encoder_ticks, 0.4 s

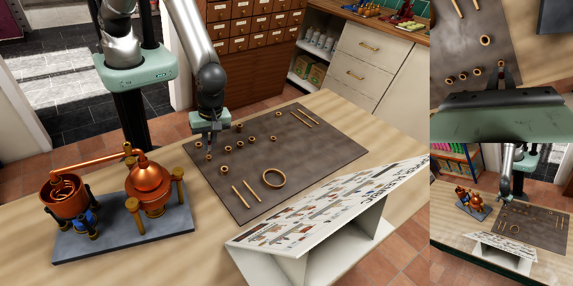R joints -12 45 -5 92 5 43 20, 601 89 76, 0 0 -100, -25 -97 0, 12. Torso joints 582. Base. Camera 1053 -181 588, -61 39 -69, 51 86 4
1908,2558,1995,3096,2100,2541,2277,12,582,0,0,2048

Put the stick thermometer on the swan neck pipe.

1924,2467,1987,3059,2091,2669,2263,0,582,0,0,2048
